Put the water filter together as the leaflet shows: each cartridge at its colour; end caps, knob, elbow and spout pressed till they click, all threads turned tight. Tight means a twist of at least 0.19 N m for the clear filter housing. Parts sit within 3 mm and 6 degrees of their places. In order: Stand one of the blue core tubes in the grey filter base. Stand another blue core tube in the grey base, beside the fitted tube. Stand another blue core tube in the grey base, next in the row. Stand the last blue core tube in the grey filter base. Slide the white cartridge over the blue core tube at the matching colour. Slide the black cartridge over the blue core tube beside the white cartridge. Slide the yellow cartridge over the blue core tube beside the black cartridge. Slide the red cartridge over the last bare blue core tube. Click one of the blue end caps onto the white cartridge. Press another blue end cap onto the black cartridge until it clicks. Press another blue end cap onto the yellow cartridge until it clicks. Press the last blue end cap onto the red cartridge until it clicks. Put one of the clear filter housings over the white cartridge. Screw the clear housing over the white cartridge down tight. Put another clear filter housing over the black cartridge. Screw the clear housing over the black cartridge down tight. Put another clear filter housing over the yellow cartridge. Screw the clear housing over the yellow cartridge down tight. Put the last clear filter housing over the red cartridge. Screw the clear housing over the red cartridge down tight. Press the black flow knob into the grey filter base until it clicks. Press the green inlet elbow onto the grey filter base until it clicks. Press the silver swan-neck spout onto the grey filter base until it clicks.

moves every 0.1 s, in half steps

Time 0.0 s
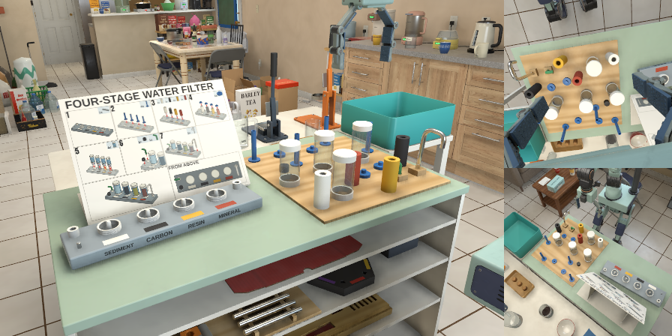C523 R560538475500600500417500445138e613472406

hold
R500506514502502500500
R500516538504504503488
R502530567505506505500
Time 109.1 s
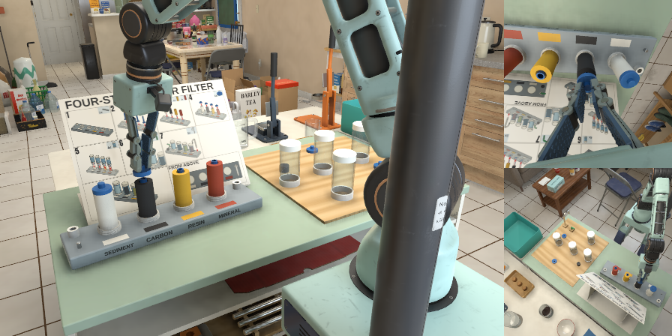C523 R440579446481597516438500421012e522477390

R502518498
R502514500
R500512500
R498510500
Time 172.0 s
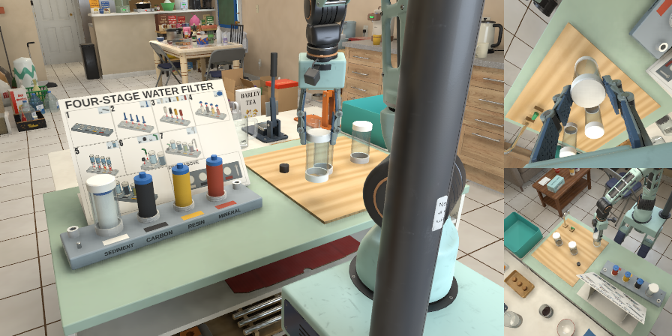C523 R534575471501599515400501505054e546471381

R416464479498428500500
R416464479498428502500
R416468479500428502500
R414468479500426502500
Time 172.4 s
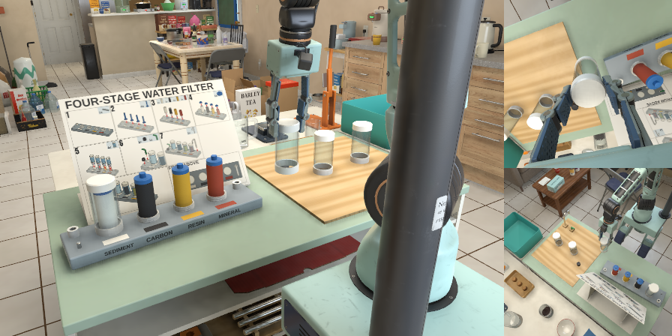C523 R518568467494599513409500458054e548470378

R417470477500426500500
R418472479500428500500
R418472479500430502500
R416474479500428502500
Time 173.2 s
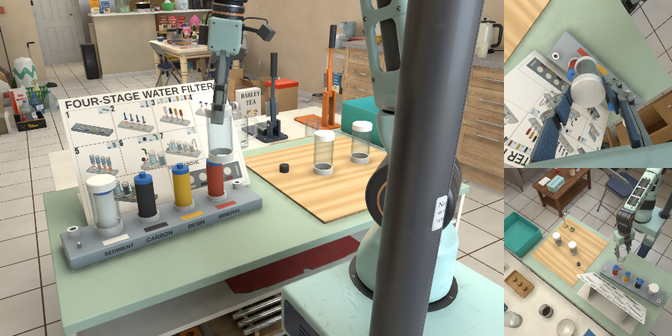C523 R479556457486599499505500400054e535472384

R416480479500426502500
R417484477500428500500
R420486480500430500500
R418488479500428502500
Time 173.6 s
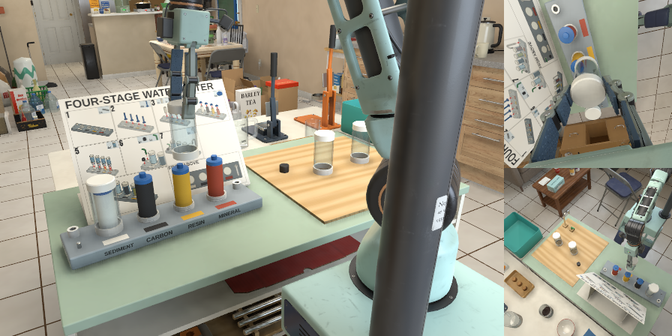C523 R461552452489599492557499418054e523477389

R418492479500428502500
R422500480500432502500
R432508481500440502500
R451518488500456502500
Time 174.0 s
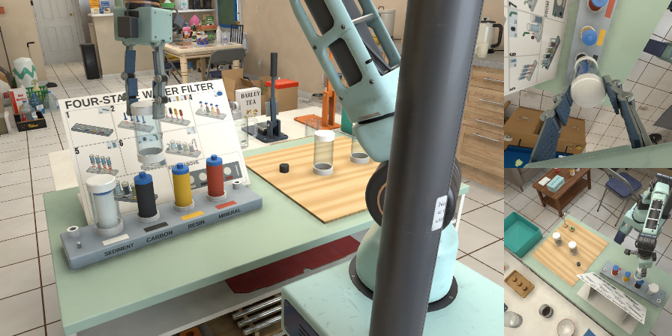C523 R446551448494599487588499452054e511484396

R471526493500474502500
R488518496500490502500
hold
hold
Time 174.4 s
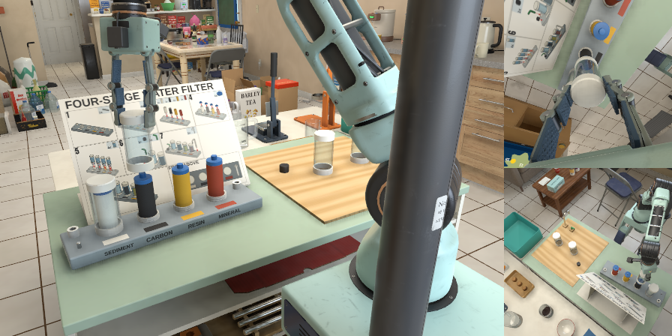C523 R440555447495599485595500468054e508486397

hold
R500508500502498498500
R500518498
R500526498
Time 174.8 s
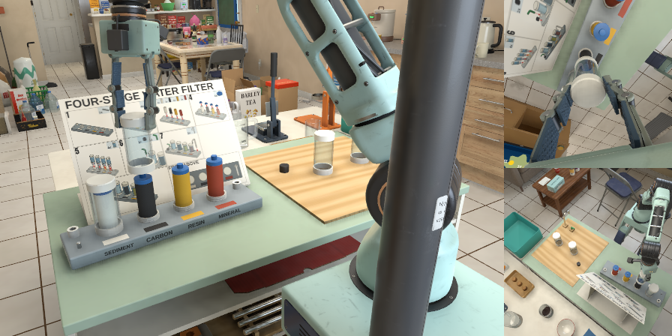C523 R440557447496599486595500469054e508486397

R500530500e493500493
R500536500e493502493
R500546500
R500554502
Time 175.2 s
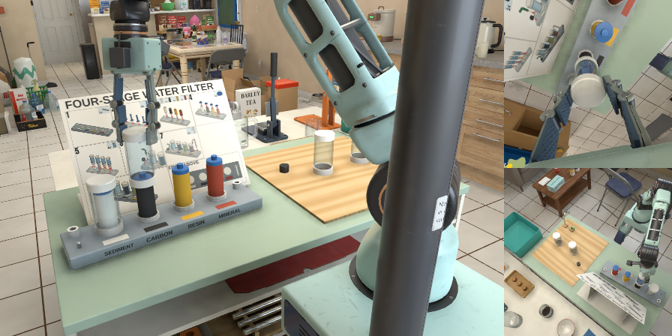C523 R440565446496599486595500469054e507486396

R500554502
R500554500
R502550498
R502540500
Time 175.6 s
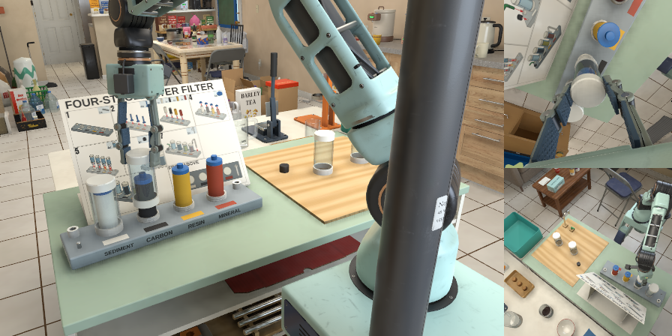C523 R440577447496599486595499469054e505487397

R500528500
R500520500
R500514500
R500510500
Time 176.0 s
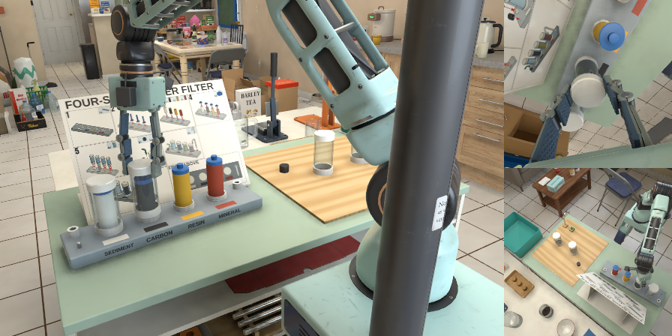C523 R440582447496599486595500469054e504488398

R500508500
hold
hold
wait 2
R500500500500532500500
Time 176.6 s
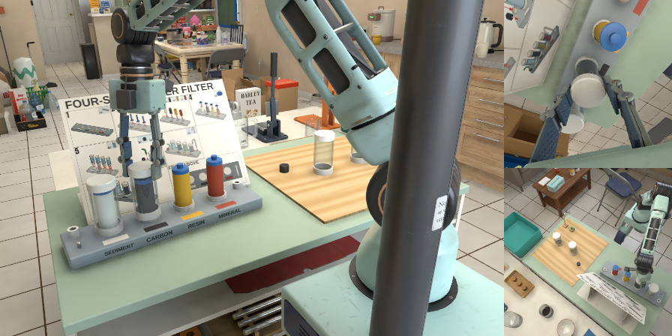C523 R440583447496599486595500469054e504488398

R500500500500566500500
R500502500500590500500e505486468
R500502500500602500500
R500502500500606500500
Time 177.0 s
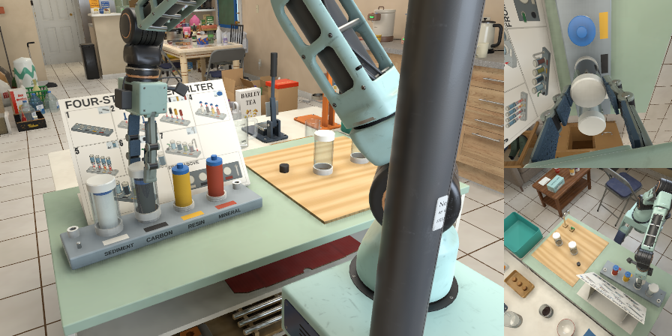C523 R440583447489599490566500425054e505485392

R500502500500606498500
R500502500500610498500
R500502500498608500500e490496458
R500502500498608500500
